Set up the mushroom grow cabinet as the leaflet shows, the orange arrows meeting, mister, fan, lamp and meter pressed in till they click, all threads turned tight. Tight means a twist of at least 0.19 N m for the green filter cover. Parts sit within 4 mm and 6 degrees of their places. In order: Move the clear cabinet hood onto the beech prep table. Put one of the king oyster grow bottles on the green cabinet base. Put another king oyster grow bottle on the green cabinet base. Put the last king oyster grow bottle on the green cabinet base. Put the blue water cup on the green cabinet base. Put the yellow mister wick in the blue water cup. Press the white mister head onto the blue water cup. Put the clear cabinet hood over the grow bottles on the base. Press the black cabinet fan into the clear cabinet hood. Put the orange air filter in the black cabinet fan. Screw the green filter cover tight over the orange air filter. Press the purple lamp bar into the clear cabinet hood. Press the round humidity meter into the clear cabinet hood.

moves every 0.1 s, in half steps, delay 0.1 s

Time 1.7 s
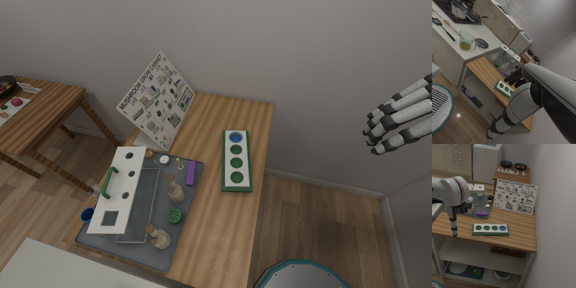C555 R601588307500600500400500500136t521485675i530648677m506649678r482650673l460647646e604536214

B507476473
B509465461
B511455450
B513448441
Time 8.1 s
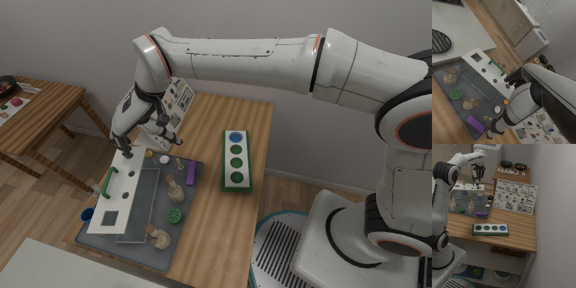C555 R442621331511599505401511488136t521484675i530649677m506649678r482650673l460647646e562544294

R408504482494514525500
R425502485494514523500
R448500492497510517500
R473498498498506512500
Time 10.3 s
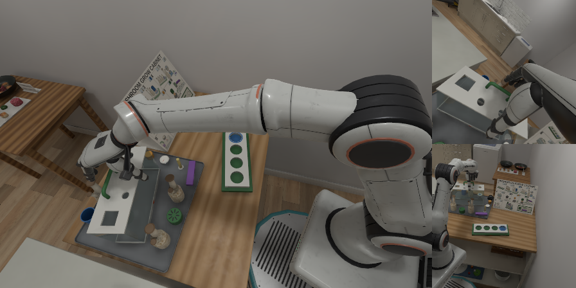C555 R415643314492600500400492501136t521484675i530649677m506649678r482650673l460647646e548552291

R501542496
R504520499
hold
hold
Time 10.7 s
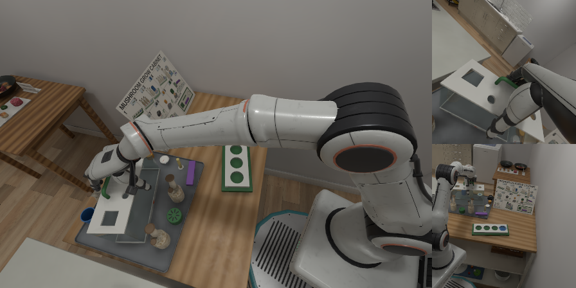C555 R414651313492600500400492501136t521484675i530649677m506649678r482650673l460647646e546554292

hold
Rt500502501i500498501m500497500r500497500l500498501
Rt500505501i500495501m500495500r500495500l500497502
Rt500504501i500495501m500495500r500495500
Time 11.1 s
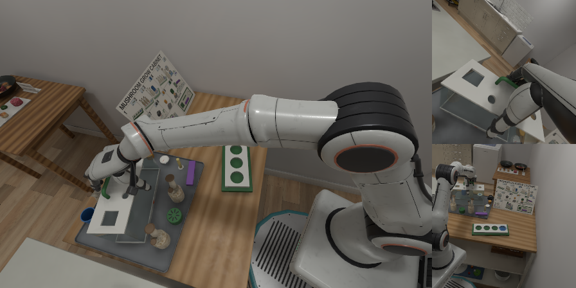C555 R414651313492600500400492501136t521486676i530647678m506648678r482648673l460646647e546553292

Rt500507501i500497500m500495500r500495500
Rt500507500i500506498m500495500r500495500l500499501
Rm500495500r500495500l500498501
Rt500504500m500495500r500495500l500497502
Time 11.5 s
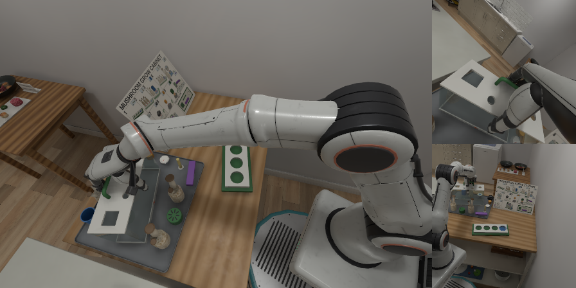C555 R414651313492600500400492501124t522495677i530640679m506641678r482641673l460644648e546553292

Rt500506500m500495500r500495500l500495502
Rt500506500m500495500r500495500l500496502
Rt500505500m500495500r500495500l500499500
Rt499500500m500495500r500495500
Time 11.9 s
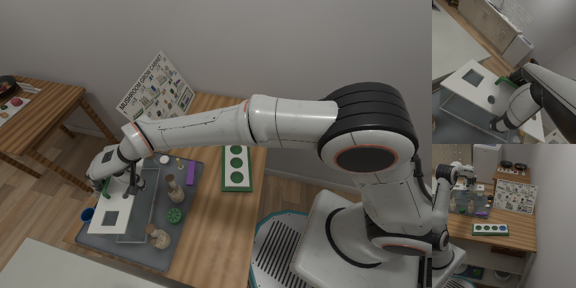C555 R414651313492600500400492501116t522500676i529642679m506635678r482635673l460638651e546553292

Rm500495500r500495500l500497501
Rm500495500r500495500l500495502
Rm500495500r500495500l500494502
Rt500506501i500503499m500499500r500503500l499504498
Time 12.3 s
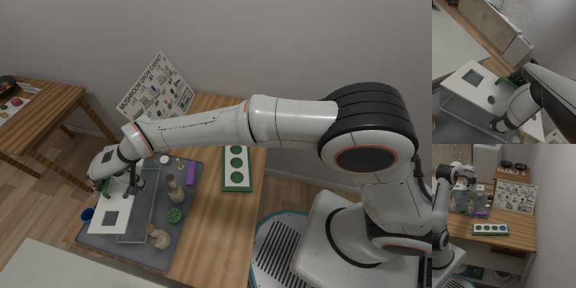C555 R414651313492600500400492501115t521499676i529642679m506629678r482629672l462628655e546553292

Rt501518501i500496501m500496500r500504500
Rt501531500i500490502m500494499l499509497
Rt501534499i500489502m500491499
Ri500490502m500490499r500496500l499504498
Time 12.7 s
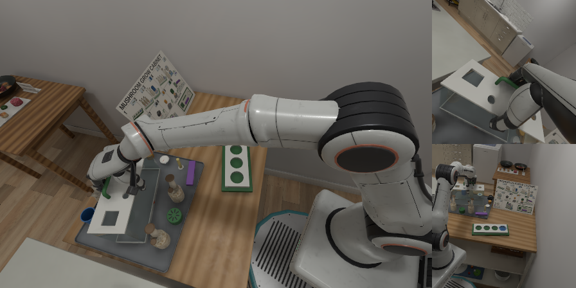C555 R415651313492600500400492501110t521503677i529638680m506629678r482633673l461632653e546553292

hold
hold
R502470500t501533499r500502500
R502438502
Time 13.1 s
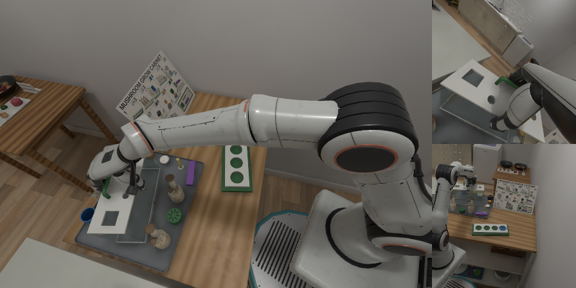C555 R415650313492600500400492501109t521503677i530638680m506629678r482630673l462629654e547553292

R500402502502502502500
R502380502r500499500
R504376499500502500500
R507380503500504500500
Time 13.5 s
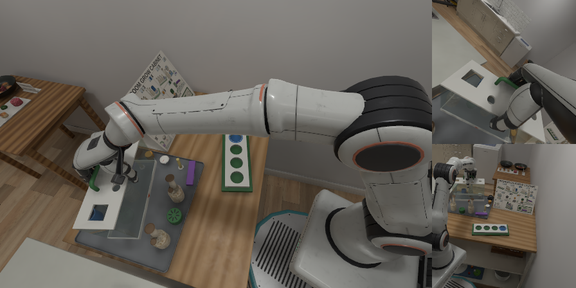C555 R414631313492600500400492502109t521503677i530638680m506629678r482632672l462629654e550550290

R514386512r500501500
R526392522500502500500
R543406540500502500500
R559424556500502500500r500499500
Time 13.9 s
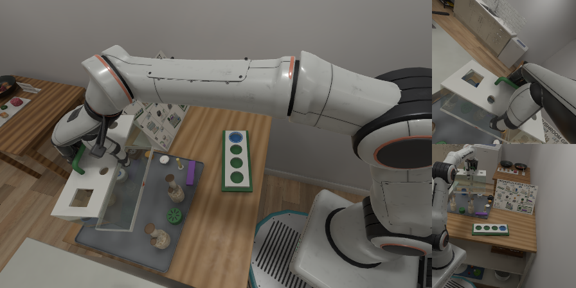C555 R418609316492600500400492504109t521503677i530638680m506629678r482632673l462629654e555547290

R573452568498504500500
R578474573
R581488578500502498500
R579492577502502498500r500501500
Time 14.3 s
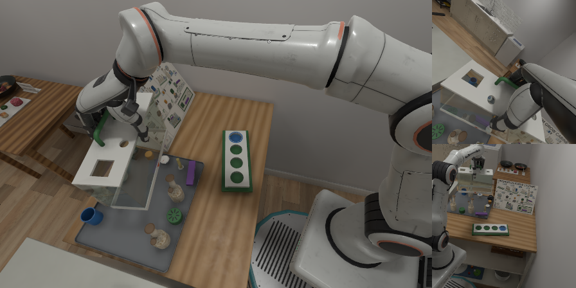C555 R434601333491600500401491507109t521503677i530638680m506629678r482631672l462629654e567541292

R577494581500504498500
R571492582500504498500
R568494589t502533499r500499500
R563494591500502498500
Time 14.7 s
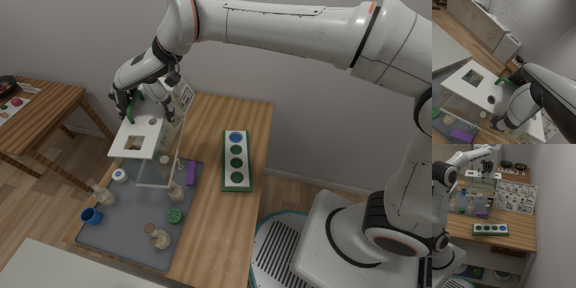C555 R448601349491600500401491509109t521503677i530638680m506629678r482632673l462629654e573540293

R557494594500504498500
R551494595
R546496598502504500500i499491502r500501500
R542494601
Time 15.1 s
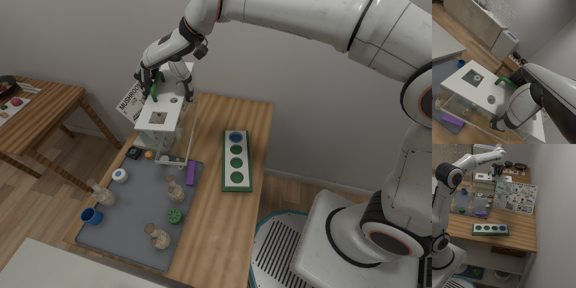C555 R459601369491600500401492511109t521503677i530638680m506629678r482631672l462629654e574541300

R538498601
R534508600500504498500t501531499m501489500r500499500
R529528593
R527548585502504500500
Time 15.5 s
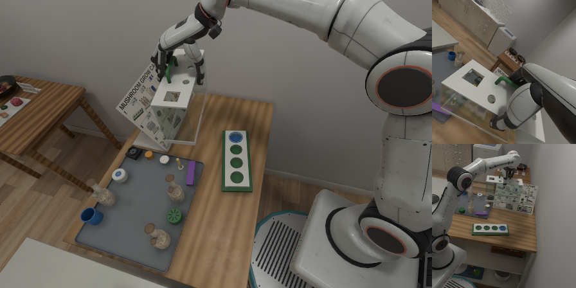C555 R466603392492600500401492513108t521504677i529638680m506630678r482632672l462629654e571546311

R523568569502504502500
R519582556502504502500
R514592538
R510596527502504500500
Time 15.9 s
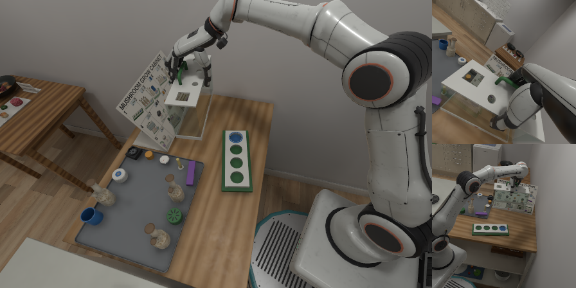C555 R470620406492600500401492515108t521504677i529638680m506630678r482632672l462629654e569552321

R506600515
R503596508
R502578502502502502500
R504558497
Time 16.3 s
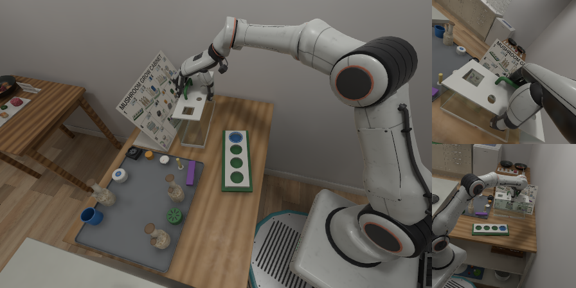C555 R472644410492600500402492517108t521504677i529638680m506630678r482632672l462629654e567557326

R504540497502502500500
R502528498
R499512496
hold
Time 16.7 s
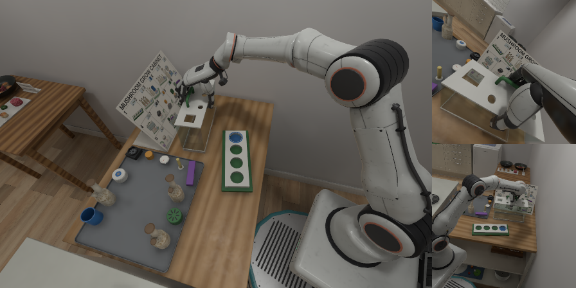C555 R472652410492600501402492518108t521504677i529638680m506630678r482632672l462629654e566558327

hold
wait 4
R501492496
hold
hold
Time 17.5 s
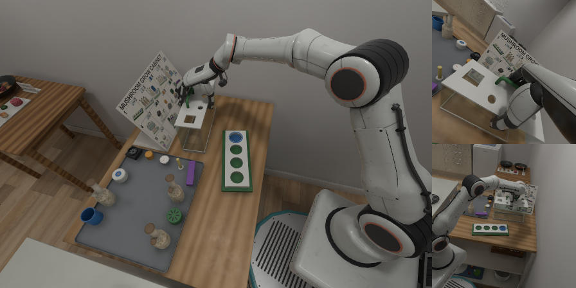C555 R472652410492600501402492518108t521504677i529638680m506630678r482632672l462629654e566558327

hold
R502498498t500517500i500495501m500493499l499503499
Rt500502500i500499500m500499500r500499500l500501500
Rt500499500i500501500m500501500r500501500
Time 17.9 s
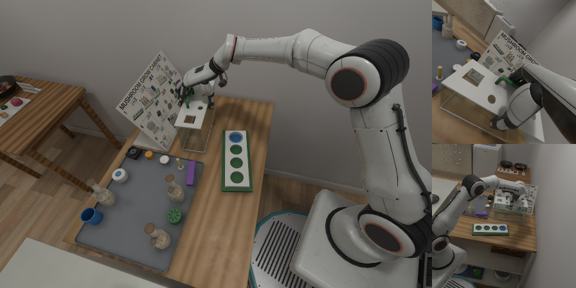C555 R472652410492600501402492518109t521503677i529638680m506630678r482632672l462629654e566558327

Rt500499500m500502500r500503500l500502499
Rm500503500r500504500l500502499
R502498498t500499500m500504500r500504500l500503499
Rt500489500i500505499m500512500r500511500l500509496
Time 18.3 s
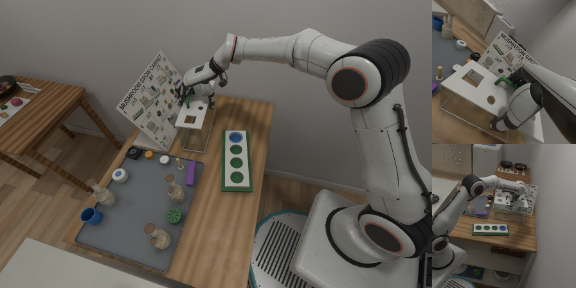C555 R472651410492600501402492518114t521500677i529638680m506633678r482635673l462632653e566558327

Rt501485499i501509497m500516500l499515493
Rt500486498i501510497r500510500l499511495
Rt500494498r500507500l498509495
hold
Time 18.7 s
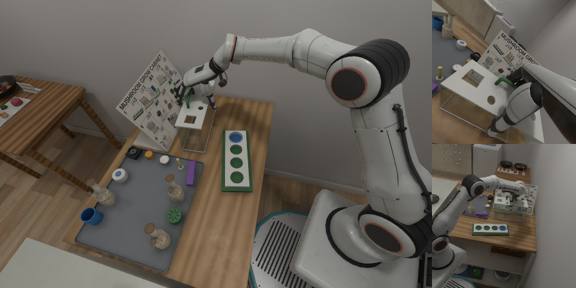C555 R472652410492600501402492518136t521484675i530648677m506649678r482648673l461645647e566558327

hold
hold
hold
hold
hold
